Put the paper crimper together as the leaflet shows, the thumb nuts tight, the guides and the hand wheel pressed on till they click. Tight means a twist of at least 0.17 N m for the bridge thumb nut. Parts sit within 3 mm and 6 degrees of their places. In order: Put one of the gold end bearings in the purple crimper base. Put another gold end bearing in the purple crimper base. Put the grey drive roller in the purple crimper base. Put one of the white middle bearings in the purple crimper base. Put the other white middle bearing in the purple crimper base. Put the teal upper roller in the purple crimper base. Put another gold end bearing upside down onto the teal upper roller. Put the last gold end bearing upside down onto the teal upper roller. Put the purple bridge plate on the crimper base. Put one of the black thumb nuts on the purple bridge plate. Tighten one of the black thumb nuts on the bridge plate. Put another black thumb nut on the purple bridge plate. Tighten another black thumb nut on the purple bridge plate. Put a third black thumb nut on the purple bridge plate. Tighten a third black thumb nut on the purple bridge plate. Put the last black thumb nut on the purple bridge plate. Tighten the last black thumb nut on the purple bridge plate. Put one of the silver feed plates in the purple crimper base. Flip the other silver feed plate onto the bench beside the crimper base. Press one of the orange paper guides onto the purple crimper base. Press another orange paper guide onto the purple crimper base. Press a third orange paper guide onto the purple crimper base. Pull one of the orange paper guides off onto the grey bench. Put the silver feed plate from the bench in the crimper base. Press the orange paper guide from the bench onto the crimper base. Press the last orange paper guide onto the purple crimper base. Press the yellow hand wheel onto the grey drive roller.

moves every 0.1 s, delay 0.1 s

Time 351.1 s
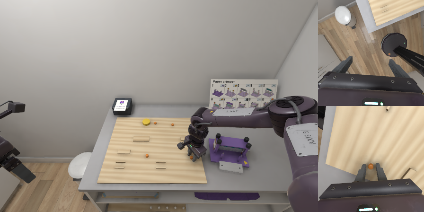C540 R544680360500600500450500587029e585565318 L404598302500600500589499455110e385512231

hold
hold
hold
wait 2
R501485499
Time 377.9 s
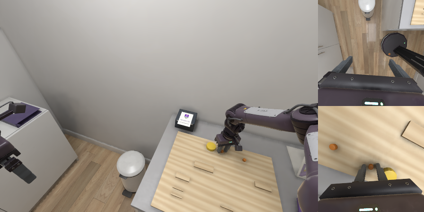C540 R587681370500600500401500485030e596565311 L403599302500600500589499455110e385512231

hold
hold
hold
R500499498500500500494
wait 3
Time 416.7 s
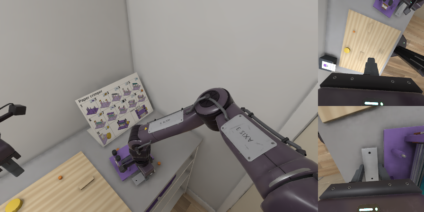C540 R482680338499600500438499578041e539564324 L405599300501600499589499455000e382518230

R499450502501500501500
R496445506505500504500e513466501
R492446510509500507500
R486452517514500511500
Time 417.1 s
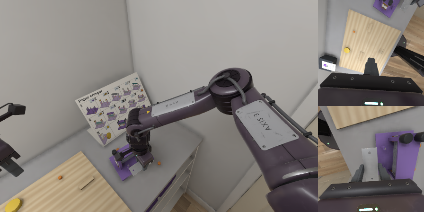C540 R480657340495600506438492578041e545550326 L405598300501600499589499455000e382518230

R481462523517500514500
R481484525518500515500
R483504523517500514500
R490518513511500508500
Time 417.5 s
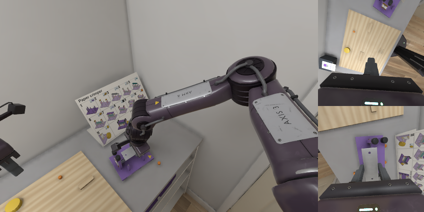C540 R471646350476592530442461572041e553544326 L405598300501600499589499455000e382518230

R497521504504500503500e493513502
R501515499
hold
hold
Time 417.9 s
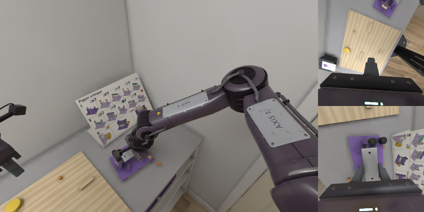C540 R470653352471589536444454569041e553549326 L406599300501600499589499455000e382518230

hold
hold
hold
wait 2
R501499499
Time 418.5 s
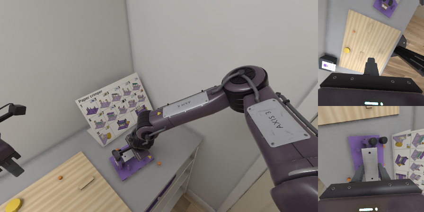C540 R470653352471589536444454569041e553549326 L405599300501600499589499455000e382518230

R501500498
R504505495
R508512490
R510518488
R509520489499500501500
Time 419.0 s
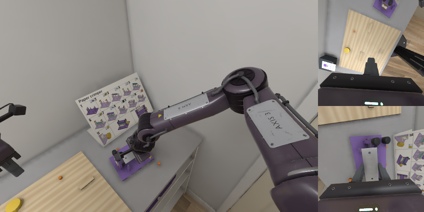C540 R471656350471589536444454569041e554551326 L405599300501600499589499455000e382518230

R505519495
R500516502
R497509503
R498504502 L501500499
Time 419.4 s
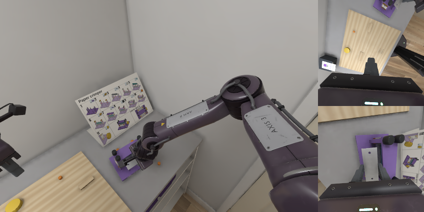C540 R473665348471589535445454570041e553556326 L405599300501600499589499455000e381518230

hold
hold
hold
hold
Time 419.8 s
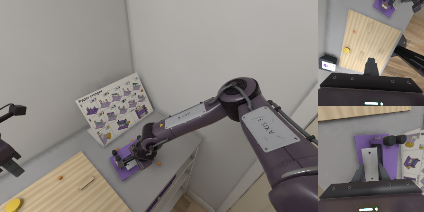C540 R472666349471589535445454570041e553557326 L406599300501600499589499455000e382518230

hold
hold
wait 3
R501501499
R501503499
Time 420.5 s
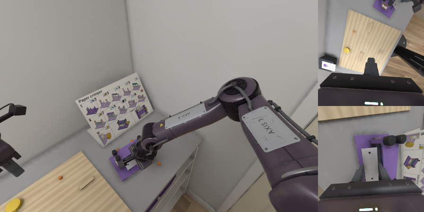C540 R472666349471589535445454570041e553557326 L406599300501600499589499455000e382518230

R501503500
R500503500
Re494499500
R501500499501500500500
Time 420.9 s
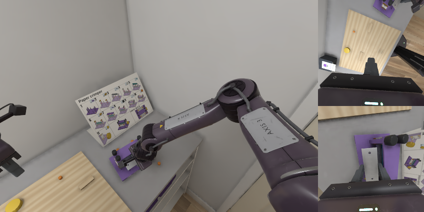C540 R472667349471589535445455570041e552558326 L406599300501600499589499455000e381518230

hold
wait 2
R501499499500500500510
R501499499500500500504
hold
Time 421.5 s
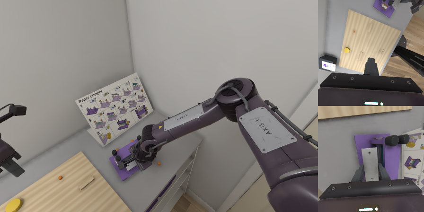C540 R472668349471589536445454569041e551558326 L406599300501600499589499455000e381518230

hold
hold
hold
R503494497
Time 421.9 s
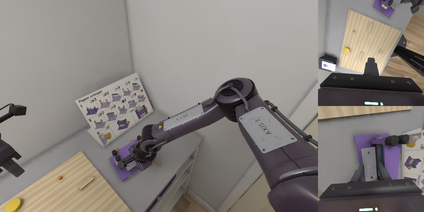C540 R472668349471589535445454570045e551558326 L406599300501600499589499455000e381518230

R506485494
R507476492
R506469494
R506464497499502499500
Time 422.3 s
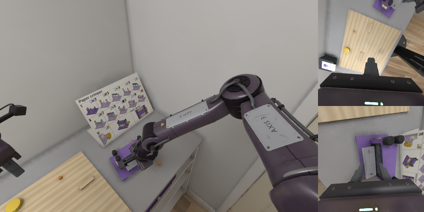C540 R473662347471589536445454570045e555554326 L406599300501600499589499455000e382518230

R509463501497507499500e506478498
R514471503494513498497
R520485505491521496500
R524497506489526495500
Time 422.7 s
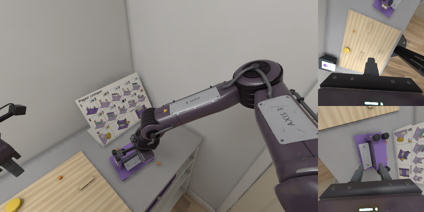C540 R477647348476591534452458577045e559545325 L405599300501600499589499455000e381518231

R525503505488528495500
R526507505488528496500
R526513504488527497494
R526522504487527499490e500515501
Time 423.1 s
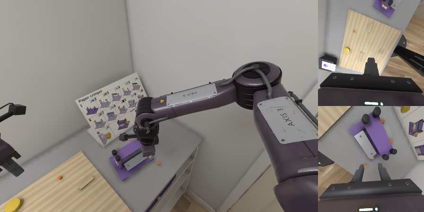C540 R487648350494597523486476596042e558547326 L406599300501600499589499455000e382518230

R525532504487527500500
R522539504489525501500
R517544503491520502500
R512540502495513501500
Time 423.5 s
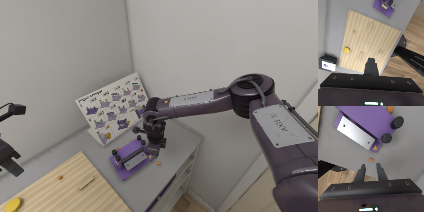C540 R497661352501600505526495597032e559556326 L405598300501600499589499455000e381518230

R505531500498505500500
R501519499500501500497
R500508498
hold
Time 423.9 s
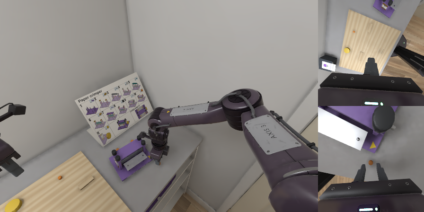C540 R500675353500600500537500593032e557565325 L406598300501600499589499455000e381518230

R501499499
hold
hold
hold
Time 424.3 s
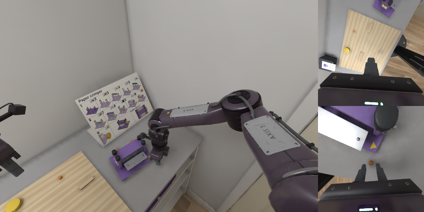C540 R500676353500600500537500593029e557566325 L405598300501600499589499455000e381518230

hold
hold
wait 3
R500506499500499501500
R500513498e491506500
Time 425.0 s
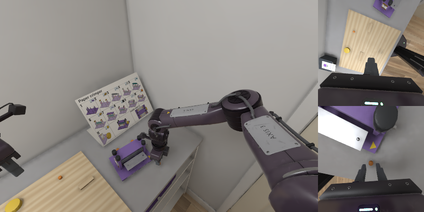C540 R500676353500600500537500593029e557566325 L406598300501600499589499455000e381518230

R501515498
R501512499
R502508499
hold
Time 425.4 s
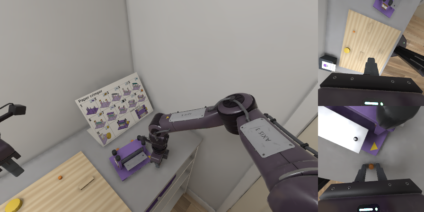C540 R500682352500600500536500593029e555568325 L406599300501600499589499455000e382518230

hold
R501499499500500500479
hold
hold
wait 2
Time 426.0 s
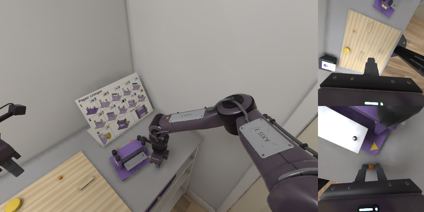C540 R500682353500600500536500593022e555569325 L406599300501600499589499455000e381518230

hold
hold
hold
R500485499
R500469500
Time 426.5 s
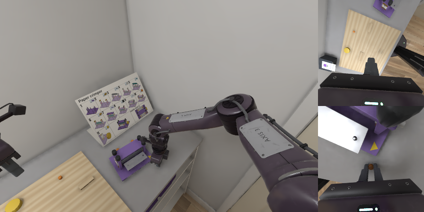C540 R500682352500600500536500593015e555569325 L406599300501600499589499455000e381518230

R498454500500502500500
R494446500500505500500
R486443502500511500500e495473503
R478447502499517500500
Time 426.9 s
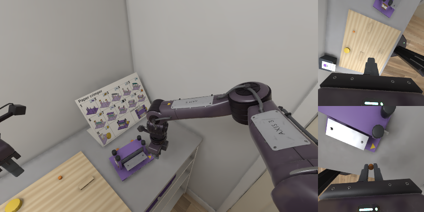C540 R498661353499600501541500591015e559560326 L405598300501600499589499455000e381518230

R469460503499524499500e470483501
R465479505499528499500e462491501
R470505505500523500500e464506500
R480527503501516500500
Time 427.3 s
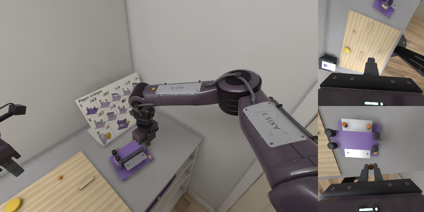C540 R484647356500600500571500570015e549552326 L406599300501600499589499455000e382518230

R491533501501508500500
R499528500
R503516499500500501500
hold
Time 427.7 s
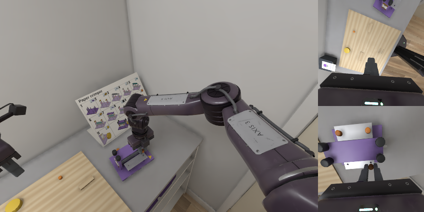C540 R480661356500600500578500563015e541560325 L406599300501600499589499455000e382518230

hold
hold
hold
hold
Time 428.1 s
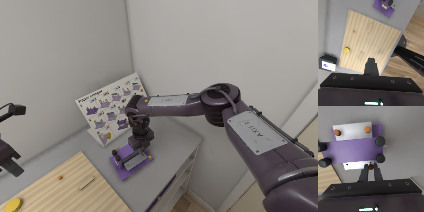C540 R480661356500600500578500563015e541561325 L406599300501600499589499455000e382518230

hold
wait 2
R501504498
R501509498
R501508498
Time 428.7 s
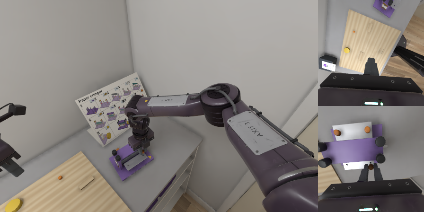C540 R480662356500600500578500563015e541561325 L406599300501600499589499455000e382518230

R501504499
R501503499
R502505499
R502504499
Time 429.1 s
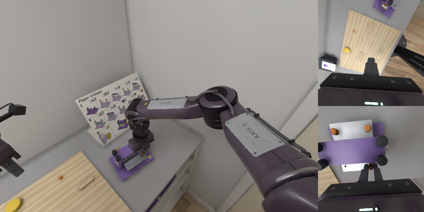C540 R480665356500600500578500563015e540563325 L406599300501600499589499455000e382518230

R501502499
R501504498
R501507498
hold
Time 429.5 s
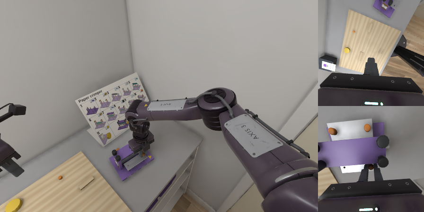C540 R480667356500600500578500563015e540564324 L406599300501600499589499455000e382518230

R501502499
hold
hold
R501503499
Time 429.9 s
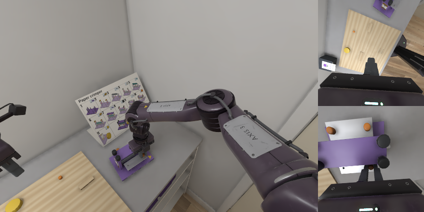C540 R480668356500600500578500563015e539565325 L405599300501600499589499455000e381518231

R501505499
R501507499
R501508499
R501509499
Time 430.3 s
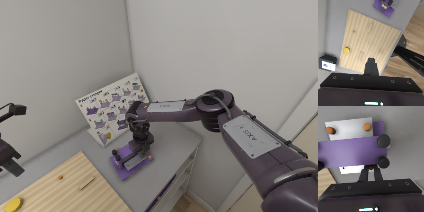C539 R480668357500600501578500563015e538565325 L405599300501600499589499455000e381518231

R501508499
R501505499
R501501499
R501499499
